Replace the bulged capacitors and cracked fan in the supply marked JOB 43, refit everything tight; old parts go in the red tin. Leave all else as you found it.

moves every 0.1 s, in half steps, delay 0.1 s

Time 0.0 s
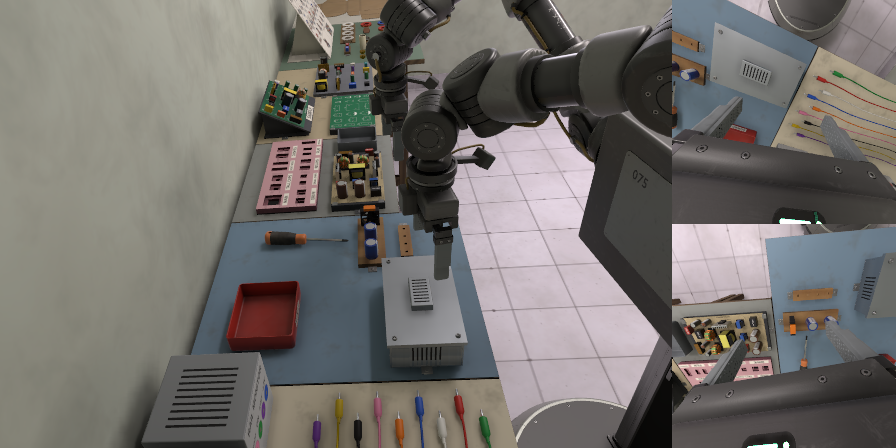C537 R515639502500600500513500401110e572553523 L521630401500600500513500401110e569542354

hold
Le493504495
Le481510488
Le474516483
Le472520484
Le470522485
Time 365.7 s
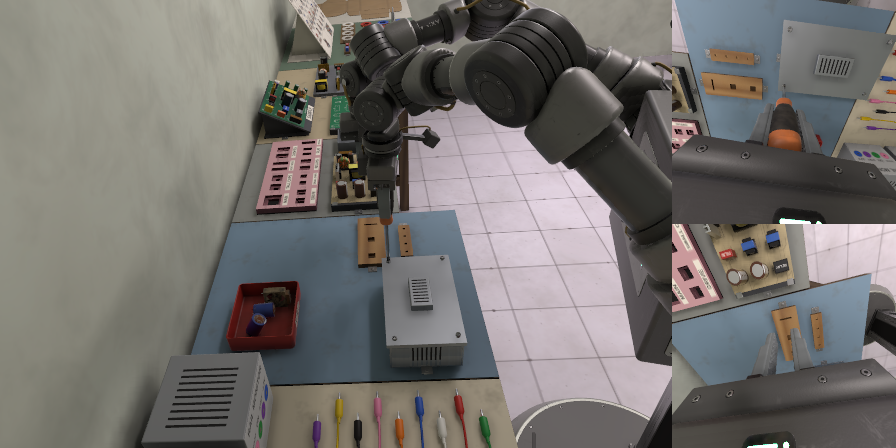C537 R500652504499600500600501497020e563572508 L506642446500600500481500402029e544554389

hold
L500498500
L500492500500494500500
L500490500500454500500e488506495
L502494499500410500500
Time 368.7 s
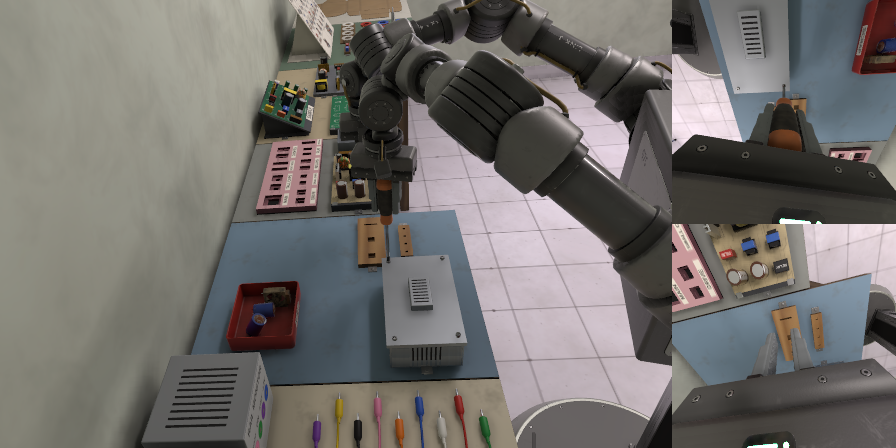C537 R500652504499600500600501497020e563572508 L506642446500600500412500548029e534564388

L500506500500622500500
L500506500500622500500
L500506500500622500500
L500506500500622500500
L500506500501622502500e507492500
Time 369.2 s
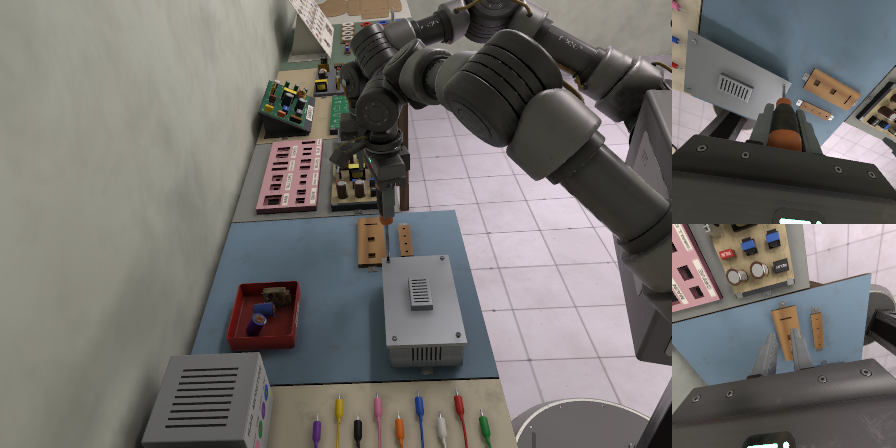C537 R500652504499600500600501497020e563572508 L506642446501600500500500600029e538558388

L502506499501622502500e500500500
L500506500500622500500e497502499
L500506500500622500500e497500499
L500506500500622500500e500500500
L500506500500622500500e499502498
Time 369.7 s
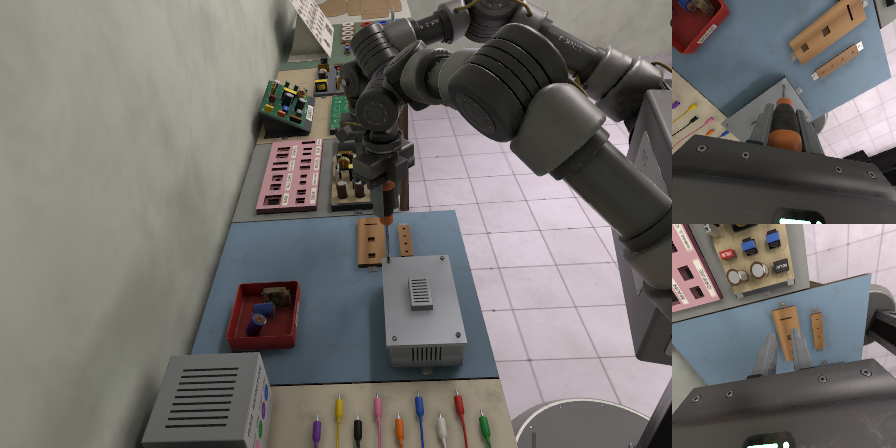C537 R500652504499600500600501497020e563572508 L507642446500600500589500546029e539558388

L500506500500622500500e496504498
L500506500500620500500e496502498
L500506500500620500500e499500498
L500506500500622500500e497502499
L500506500500622500500e495504499
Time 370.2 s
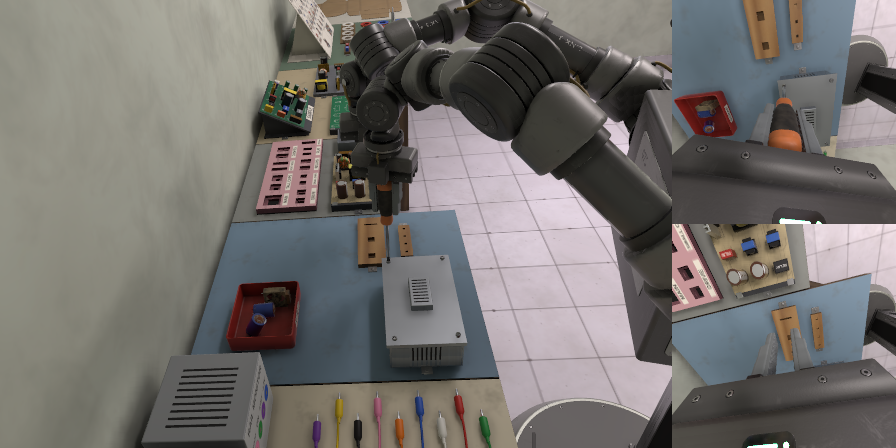C537 R500652504499600500600501497020e563572508 L507642446499600500583500445029e539558388

L498506501499624498500
L497506499499624498500
L500506500500622500500
L500506500500612500500
L500506500500574500500
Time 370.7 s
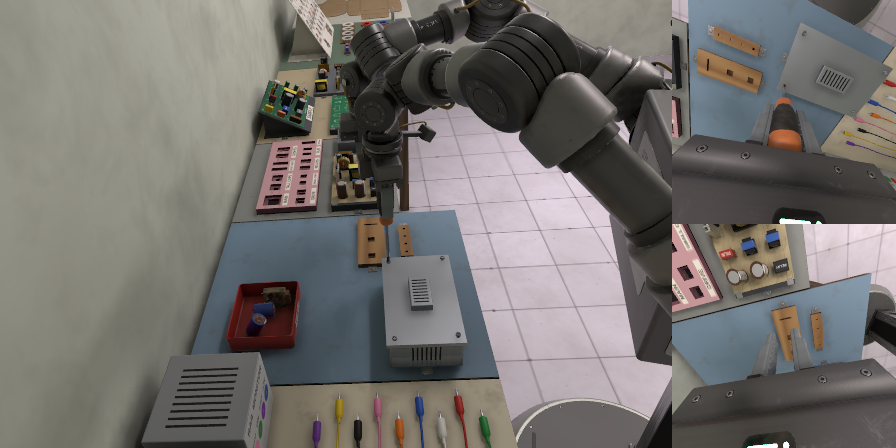C537 R500652504499600500600501497020e563572508 L506642446500600500492500400029e543555389

hold
hold
hold
L500498500
L500492500500494500500
L500490500500454500500
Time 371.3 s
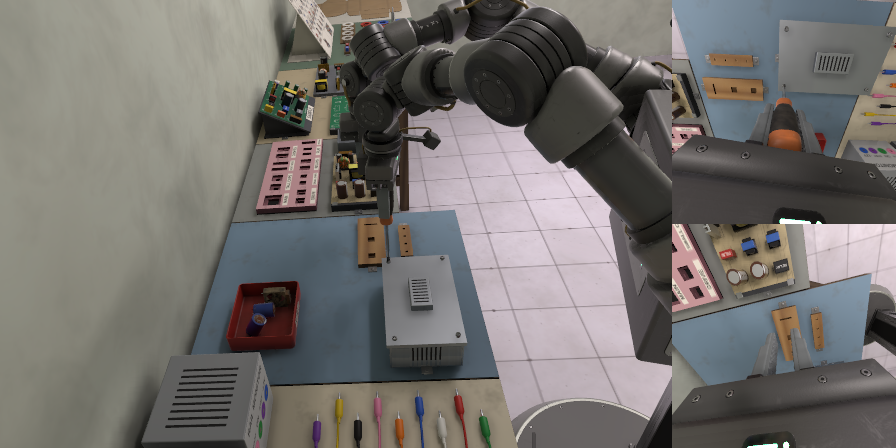C537 R500653504499600500600501497020e563572508 L506641446500600500481500402029e544554389

L502494499500410500500
L502498499500386500500e475522496
L500500500500382500500
L500502500500382500500
L502500499500382500500
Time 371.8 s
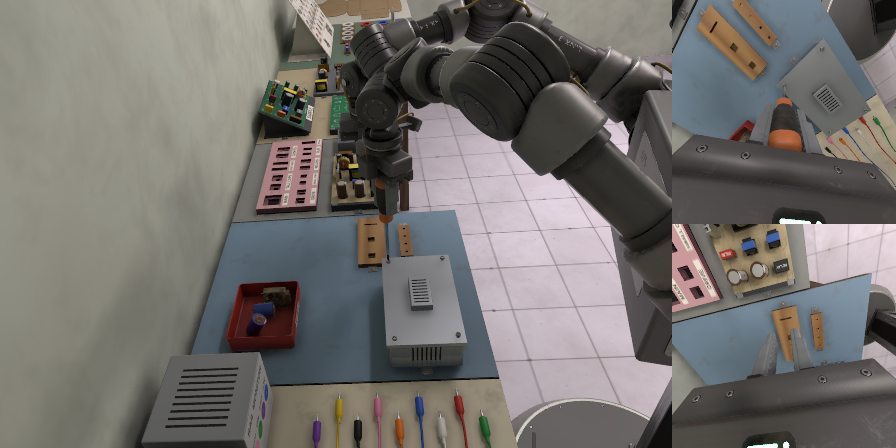C537 R500653504499600500600501497020e563572508 L506641446500600500569500428029e538558387

L502500499500382500500
L502500499500380500500
L500500500500382500500
L500500500499382498500e493512504
L500500500500380500500e498504504
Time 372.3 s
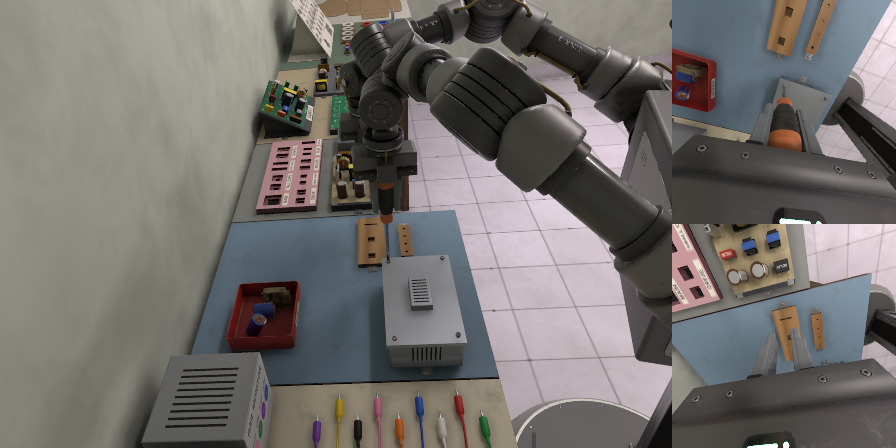C537 R500653504499600500600501497020e563572508 L506641446500600500596500526029e534564388

L503498501500382500500e501500502
L503498501500380500500e500500500
L500500500500382500500e501498502
L500500500500380500500e500500500
L500500500500382500500e500500500
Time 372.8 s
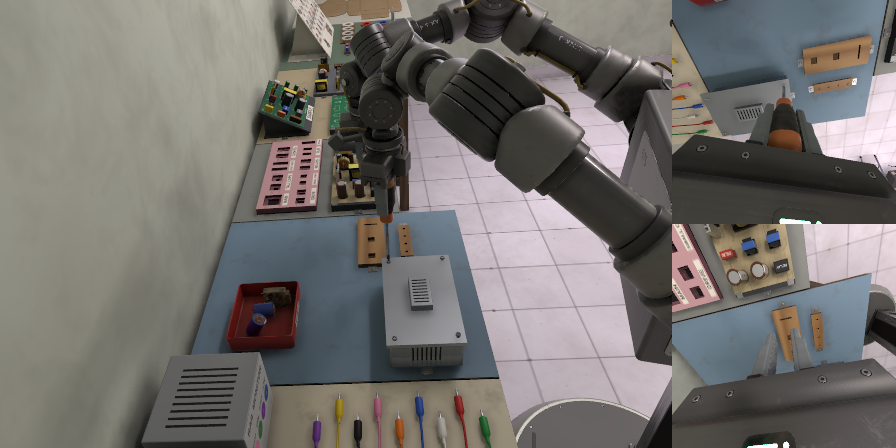C537 R500653504499600500600501497020e563572508 L507641446500600500523500597029e534564388

L500498500500380500500e501500502
L500500500500382500500e501500502
L500500500500380500500e501500502
L499500498500380500500e503498501
L499498498500382500500e503498501
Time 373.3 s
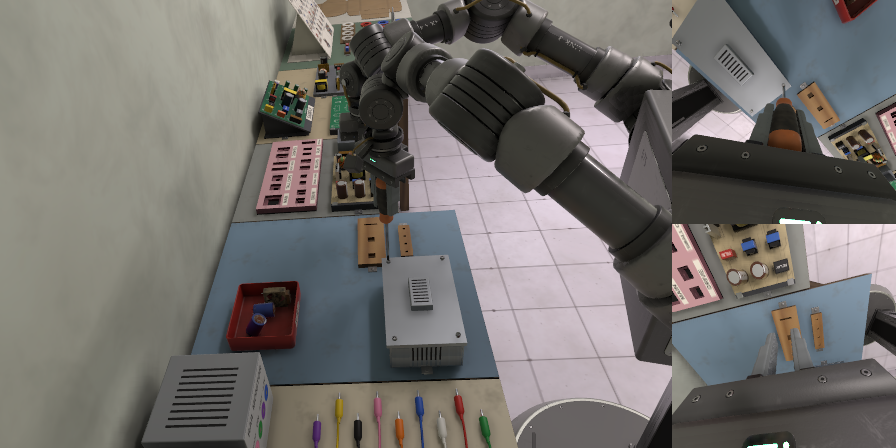C537 R500653504499600500600501497020e563572508 L506641446500600500425500566029e534564388

L502500499500390500500
L502504499500428500500
L500512500500478500500
L500510500500538500500
L500506500500584500500
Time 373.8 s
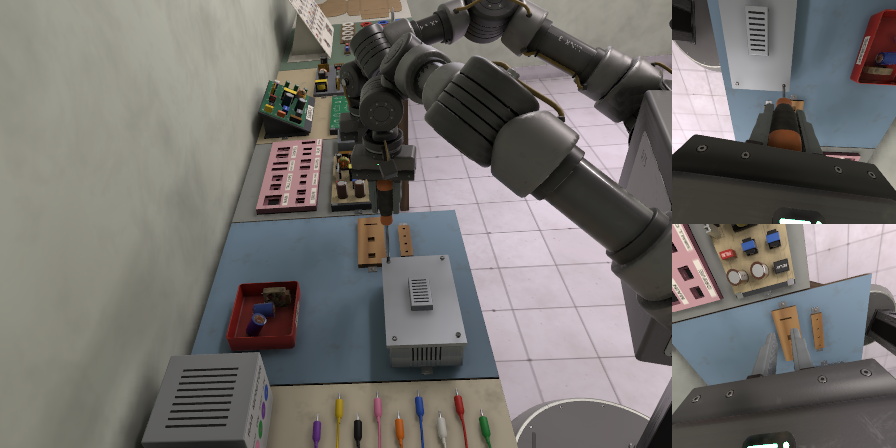C537 R500652504499600500600501497020e563572508 L507642446500600500405500530029e533565388

L500506500500604500500
L500506500500612500500
L500506500500612500500
L500506500498612501500e523476503
L501506502498610501500
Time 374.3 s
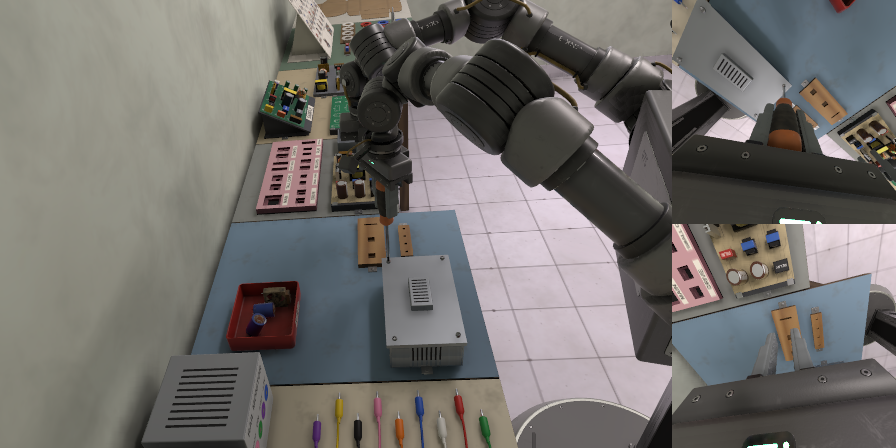C537 R500652504499600500600501497020e563572508 L506642446500600500470500595029e537560388

L501506502500610500500
L500506500500612500500e504496500
L500506500500614500500e496502498
L500506500500614500500e495504499
L500506500500606500500
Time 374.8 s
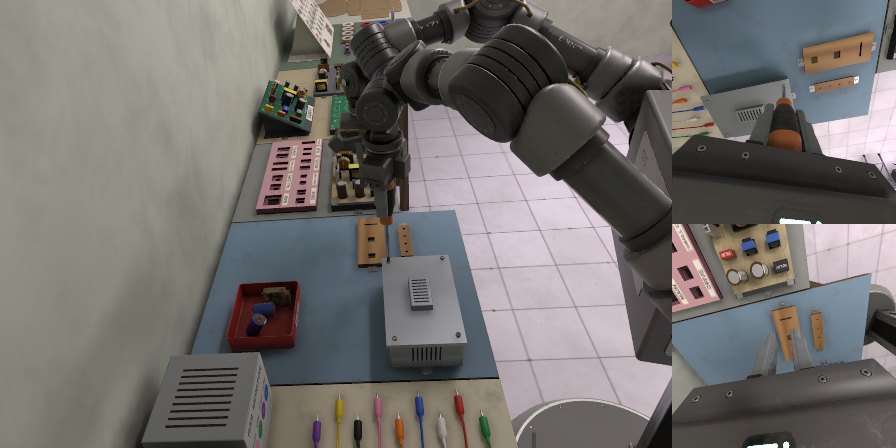C537 R500652504499600500600501497020e563572508 L507642446500600500561500579029e539558388

L500506500500570500500
L500506500500532500500
hold
L500506500500508500500
L500504500
L500496500
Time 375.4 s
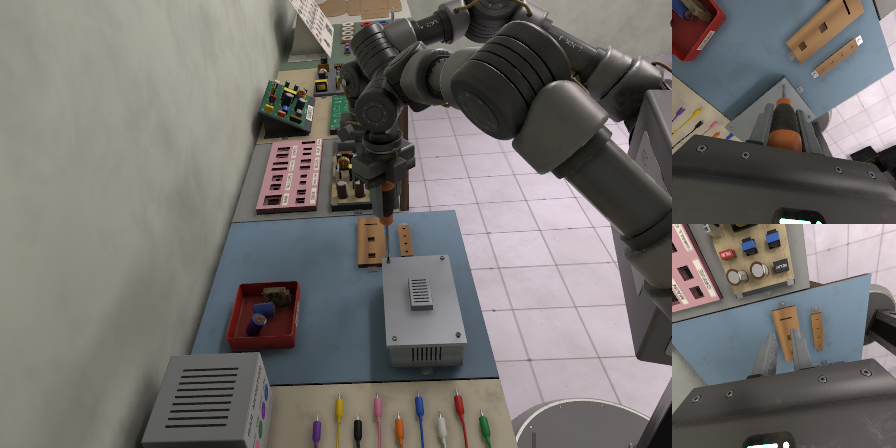C537 R500652504499600500600501497020e563572508 L506642446500600500581500559029e539557388

L500488500
L503478501
L506468499501500502500
L520460498501460502500
L536462498501412502500
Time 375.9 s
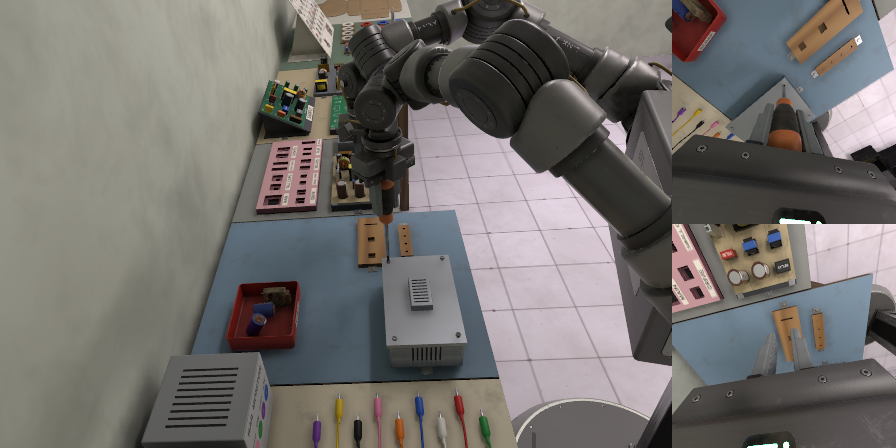C537 R500653504499600500600501497020e563572508 L507637446500600500575500566029e541555387

L549490497500388500500
L550500499499384498500
L552500498499384498500
L559500498499382498500
L561498497500386500500e489508493
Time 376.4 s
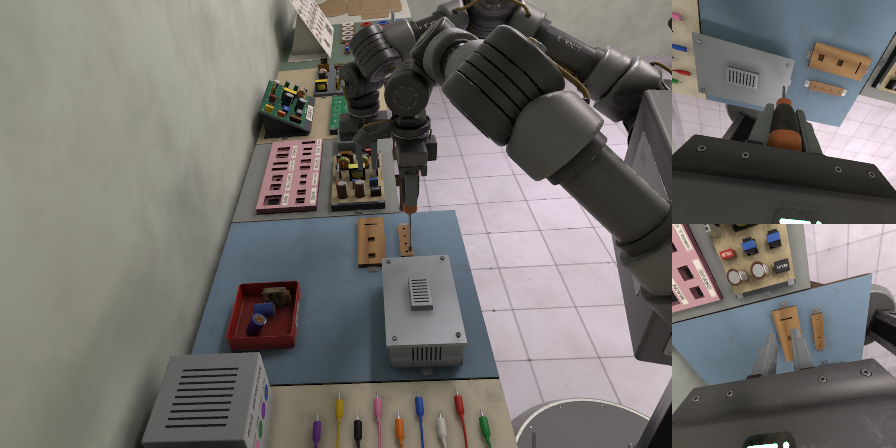C537 R500653504499600500600501497020e563572508 L521636445500600500480500598029e536558383

L556498498500388500500e501496495
L550500499499386498500e510484494
L543504498501382497500e508488498
L531512498499382498500e502498499
L515516498500382500500e494510501
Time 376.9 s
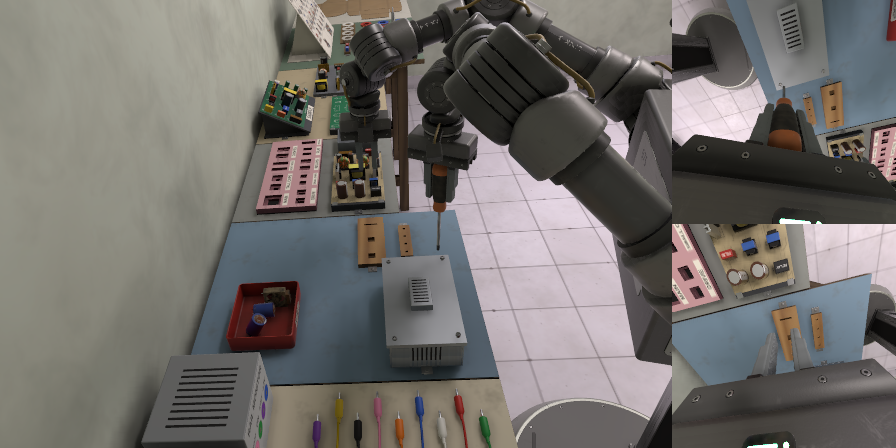C537 R500653504499600500600501497020e563572508 L533637445500600500405500533029e537556382

L504516500500384500500e492510502
L502516499500388500500e487516501
L500516500500424500500e487516501
L500516500502468499500
L500510500
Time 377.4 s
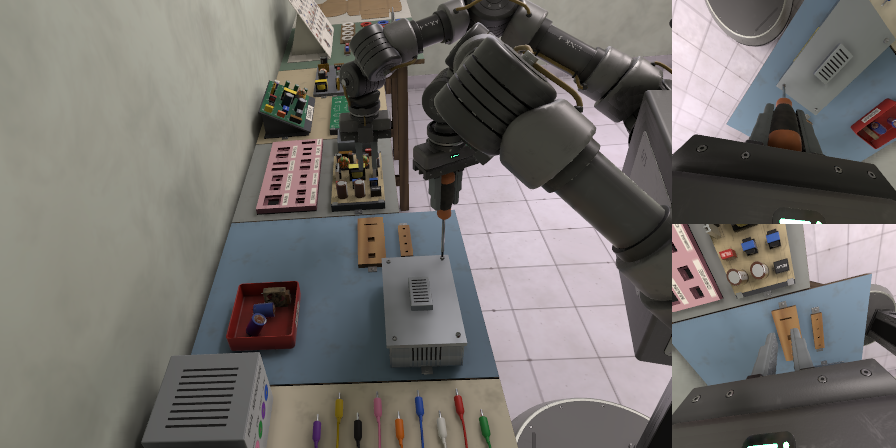C537 R500652504499600500600501497020e563572508 L534641445500600500409500459029e534559383

L500508500500500500500
hold
hold
L500508500500550500500
L500506500500600500500
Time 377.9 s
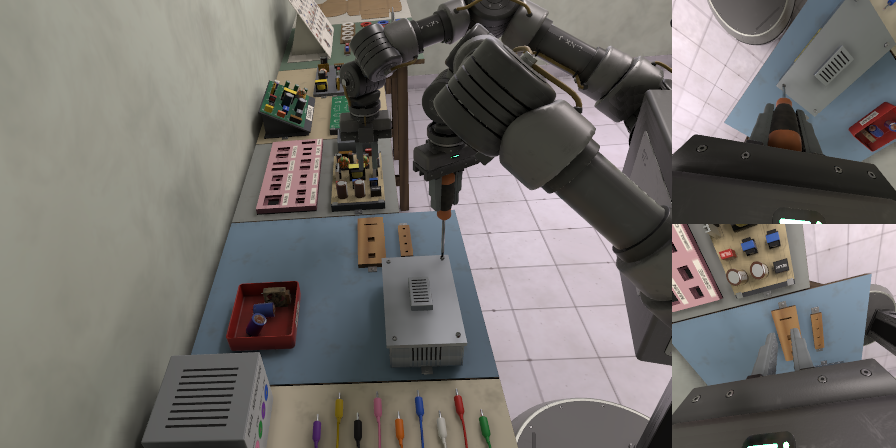C537 R500653504499600500600501497020e563572508 L534641445500600500405500469029e534559383

L500506500500624500500e520478498
L500506500500628500500
L500504500500626500500
L500504500500624500500e524476502
L500504500500624500500
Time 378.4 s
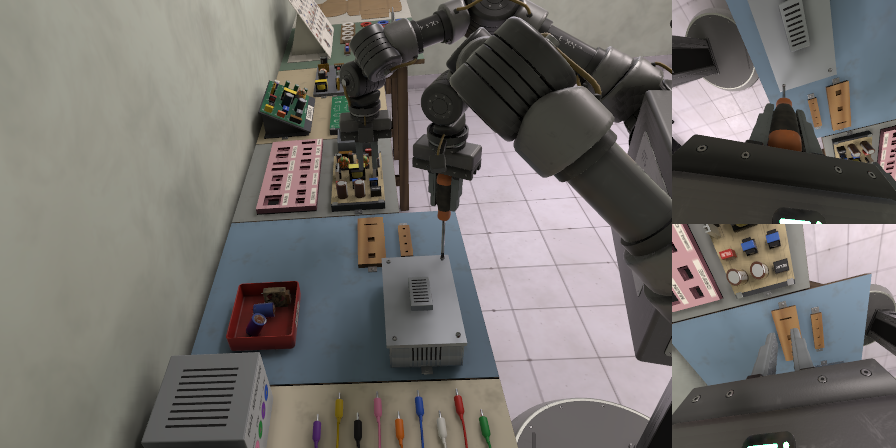C537 R500652504499600500600501497020e563572508 L534641445500600500423500563029e538554382

L500504500501626502500
L501504502501624502500
L500504500500624500500e529478506
L500504500500626500500
L500504500501626502500
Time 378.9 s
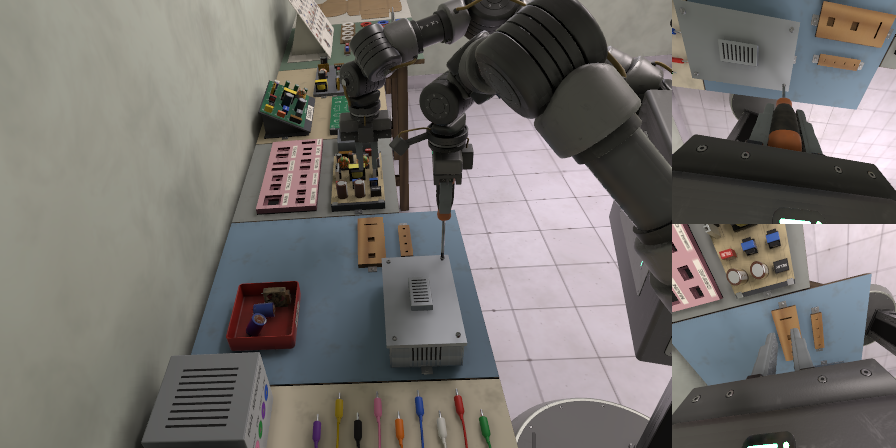C537 R500652504499600500600501497020e563572508 L534641445501600500533500594029e546547383

L500504500501626502500
L500504500501624502500e516492504
L500504500500624500500e504500502
L498504501500626500500e498504501
L498504501500624500500e498502501
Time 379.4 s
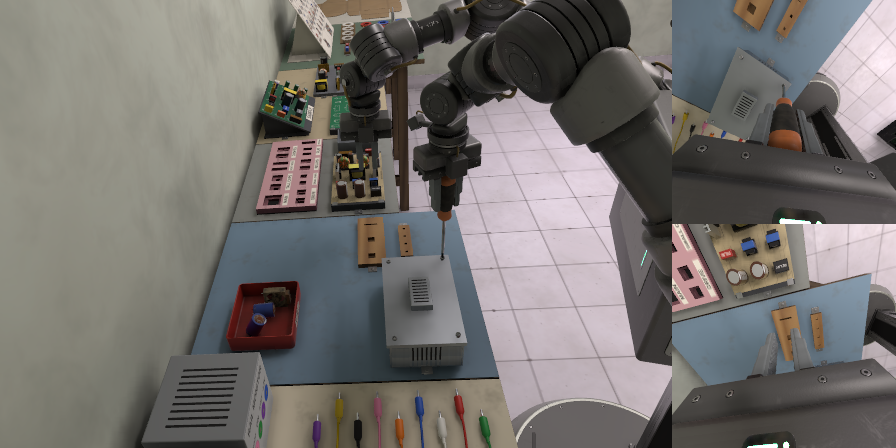C537 R500652504499600500600501497020e563572508 L534641445500600500599500511029e550546384

L500504500502626499500e498500501
L500504500502628499500e497502499
L500504500502626499500e493504500
L498504501500626500500e496504500
L498504501500626500500e496502500
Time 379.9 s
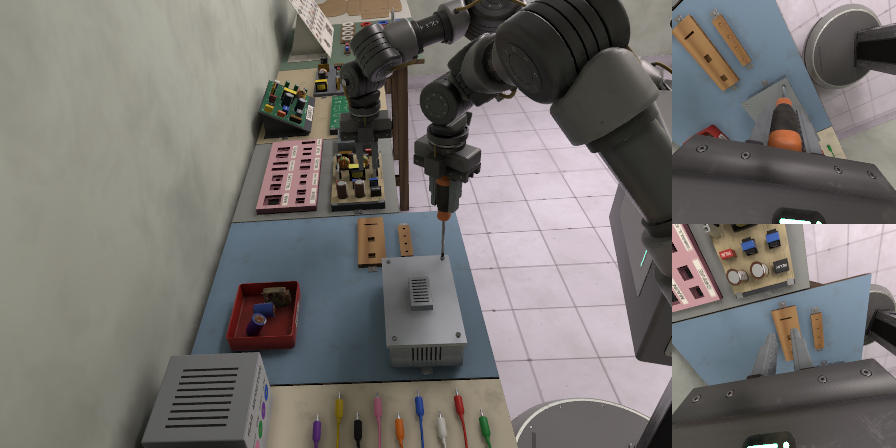C537 R500652504499600500600501497020e563572508 L534641445500600499554500416029e550545384

L500504500502626499500
L500504500502618499500
L501504502500576500500
L501504502500532500500
hold
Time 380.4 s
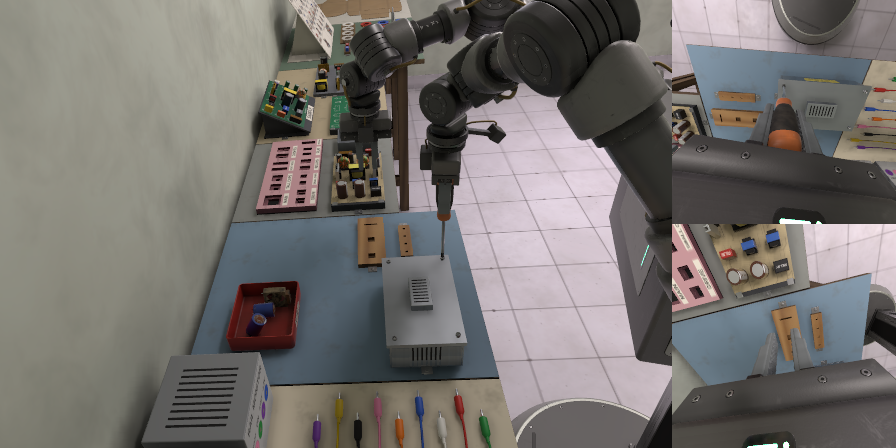C537 R500652504499600500600501497020e563572508 L534641445500600500479500402029e553544385

hold
L500498500
L500492500500492500500
L500490500500452500500
L500494500500408500500
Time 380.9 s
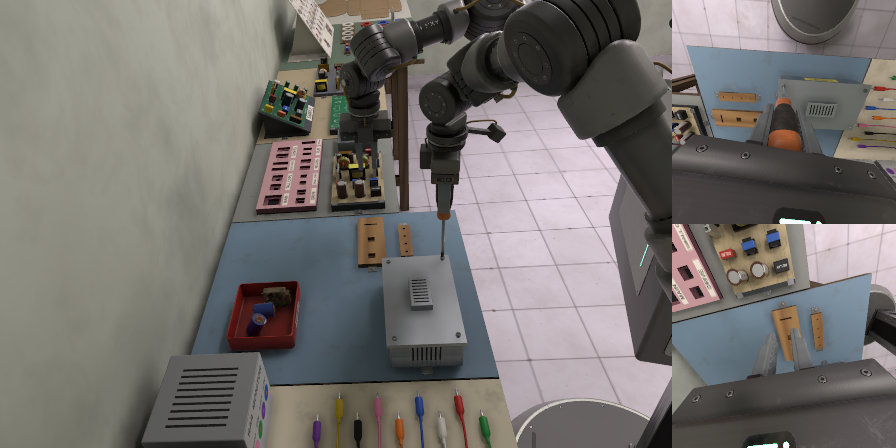C537 R500653504499600500600501497020e563572508 L534640445500600500493500400029e552544384

L502498499500388500500
L502500499500382500500
L500500500500382500500
L500500500500380500500
L500500500500382500500
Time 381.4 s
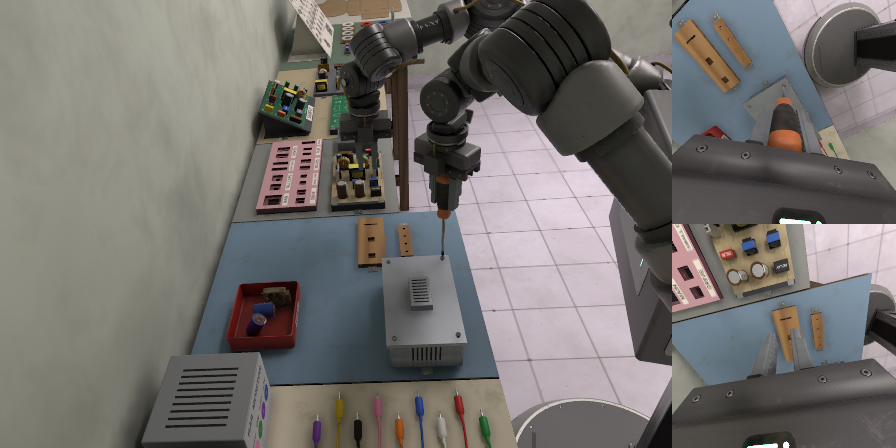C537 R500652504499600500600501497020e563572508 L534640445500600500583500444029e544549383

L500500500500380500500
L502500499500382500500e481518499
L502500499500382500500
L502498499500382500500
L500500500500382500500
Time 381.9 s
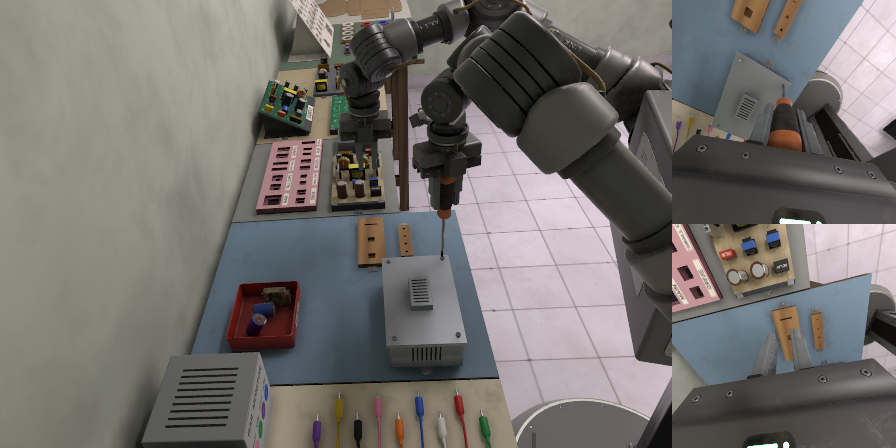C537 R500652504499600500600501497020e563572508 L534640445500600500588500547029e538554382

L498500501500382500500
L500500500500382500500
L501500502500382500500e495508503
L501500502500380500500e500502504
L500498500500380500500e504496502
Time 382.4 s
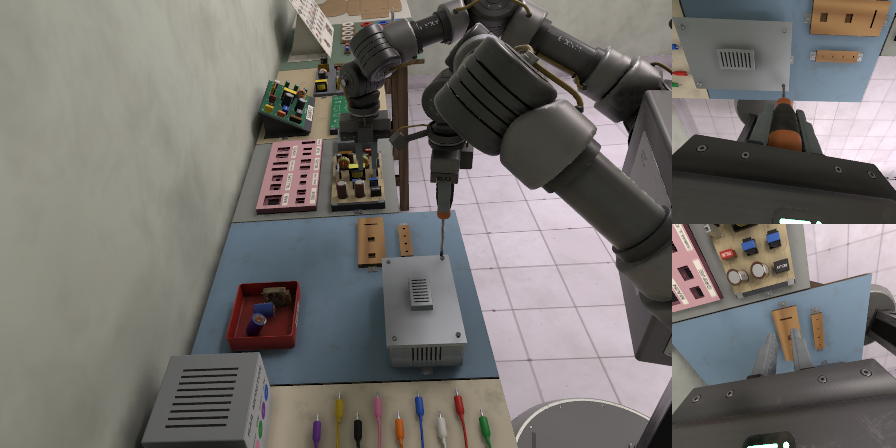C537 R500652504499600500600501497020e563572508 L534640445500600500501500600029e535558383

L502500499499382498500e501498502
L499500498499380498500e503498501
L500500500500380500500e503498501
L500500500500380500500e500500500
L502500499500388500500
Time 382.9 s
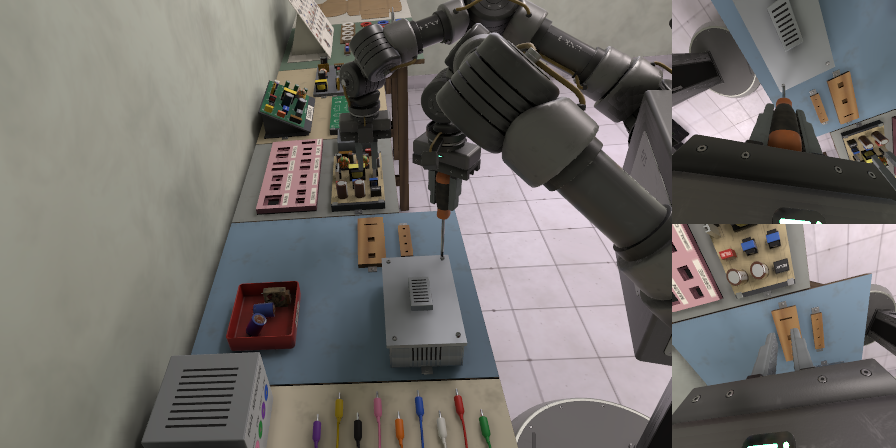C537 R500653504499600500600501497020e563572508 L534640445500600500412500548029e535558383

L500506500500430500500
L500510500500480500500
L500508500500540500500
L502506499500586500500
L502506499500610500500
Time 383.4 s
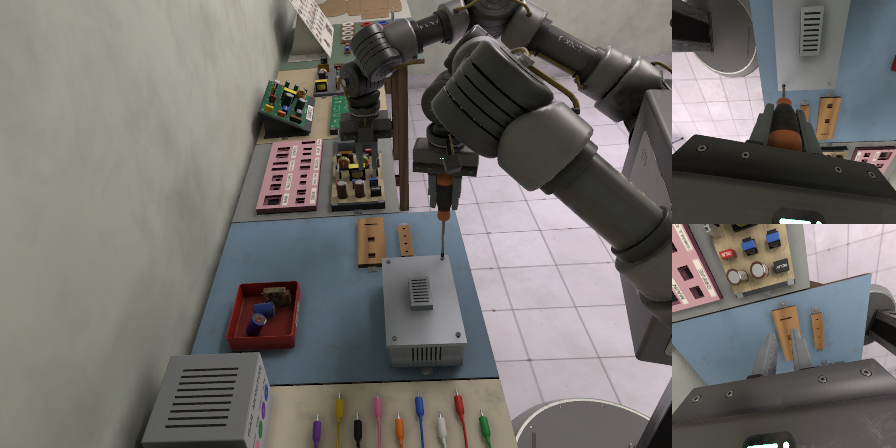C537 R500652504499600500600501497020e563572508 L534641445500600500411500546029e534559383

L500506500500616500500
L500506500500616500500
L500506500500618500500
L500506500500618500500
L502506499500616500500e524478502
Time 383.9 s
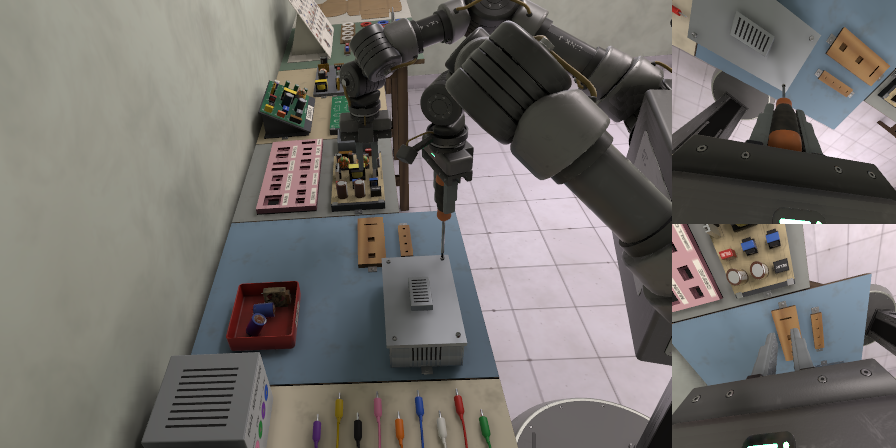C537 R500652504499600500600501497020e563572508 L534641445501600500494500600029e538554383

L502506499501616502500
L502506499501616502500
L500506500500616500500
L500506500500614500500
L500506500500616500500e529480506
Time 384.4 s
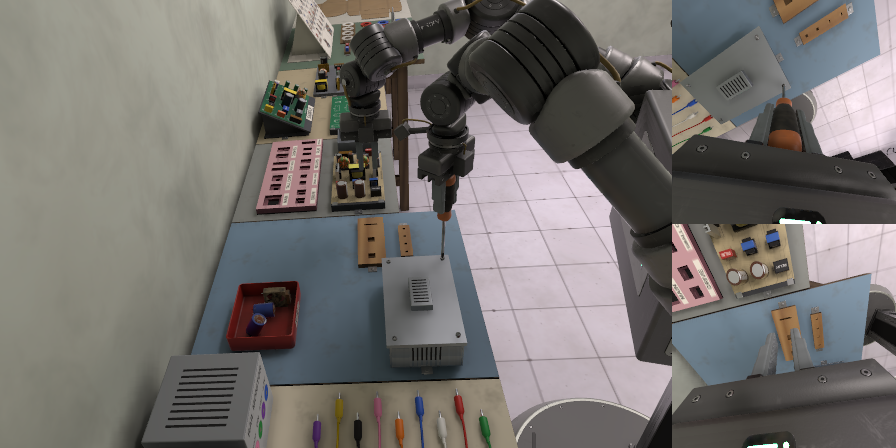C537 R500652504499600500600501497020e563572508 L534641445501600500582499558029e544549383

L500506500501616502500
L500506500501618502500
L500506500500616500500e515492505
L498506501500614500500e506498503
L498506501500618500500e501500502
